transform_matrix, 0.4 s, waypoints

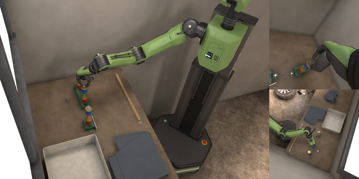R 541 -545 983, 0 2 -100, 15 -99 -2, 11, tips 13 29 124, 19 64 126, 7 46 69, -10 42 62. Base. Camera 1356 154 2109, -62 -29 -73, -53 84 11
matrix: 0.989 0.151 -0.003 0.541 0.151 -0.988 0.023 -0.545 0.000 -0.024 -1.000 0.983; gripper: 0.011; thumb: 0.013 0.029 0.124; index: 0.019 0.064 0.126; middle: 0.007 0.046 0.069; ring: -0.010 0.042 0.062
base: 0.000 0.000 0.000

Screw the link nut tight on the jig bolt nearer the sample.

matrix: 0.989 0.151 -0.003 0.541 0.151 -0.988 0.024 -0.545 0.000 -0.024 -1.000 0.983; gripper: 0.000; thumb: 0.008 0.042 0.124; index: 0.025 0.051 0.123; middle: 0.007 0.045 0.069; ring: -0.010 0.042 0.061
